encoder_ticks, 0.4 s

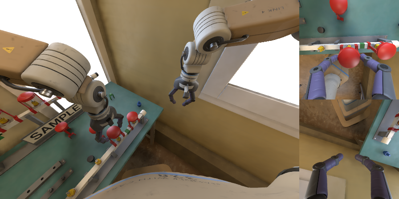R joints 122 23 -116 107 -69 24 107, 379 -200 212, -1 1 -100, 44 90 0, 30, tips 0 -23 146, 0 23 146. L joints 117 11 -107 122 -66 15 -21, 291 113 180, 0 0 -100, 74 -67 0, 54, tips 0 36 146, 0 -35 146. Torso joints 539. Base. Camera 97 -12 586, 65 -10 -75, -15 -99 0
3438,2313,725,3264,1263,2319,3267,30,0,-23,146,0,23,146,3379,2169,830,3438,1296,2222,1806,54,0,36,146,0,-35,146,539,0,0,2048

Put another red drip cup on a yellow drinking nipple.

3438,2313,725,3264,1263,2319,3268,30,0,-23,146,0,23,146,3329,2154,799,3427,1306,2162,1800,39,0,27,145,0,-23,144,539,0,0,2048
